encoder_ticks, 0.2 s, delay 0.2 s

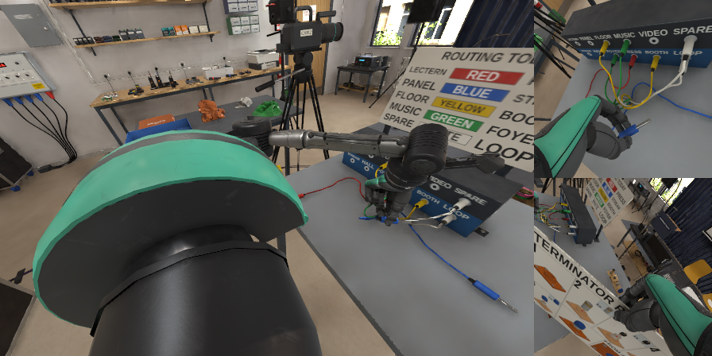R joints 137 45 -123 54 -42 80 141, 582 -331 372, -6 0 -100, 71 70 -4, 0, tips 16 40 125, 22 52 126, 5 51 123, -12 49 122, -27 49 108. L joints 67 66 -63 125 62 -103 110, 421 245 100, -13 -27 -95, -52 -80 30, 9, tips 14 -34 124, 23 -58 125, 6 -59 125, -10 -43 55, -22 -42 51. Torso joints 273. Base. Head 69 37. Camera 73 80 479, 23 74 -63, 93 -36 -9
3608,2555,648,2659,1566,2961,3658,0,16,40,125,22,52,126,5,51,123,-12,49,122,-27,49,108,2815,2797,1335,3468,2757,881,3304,9,14,-34,124,23,-58,125,6,-59,125,-10,-43,55,-22,-42,51,273,0,0,2048,2833,2473

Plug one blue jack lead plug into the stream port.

3610,2556,648,2661,1566,2961,3659,0,16,73,108,18,29,114,5,45,120,-11,42,118,-27,49,108,2786,2900,1358,3487,2784,909,3331,0,16,-54,117,22,-49,122,6,-50,121,-10,-44,55,-21,-41,51,274,0,0,2048,2832,2473
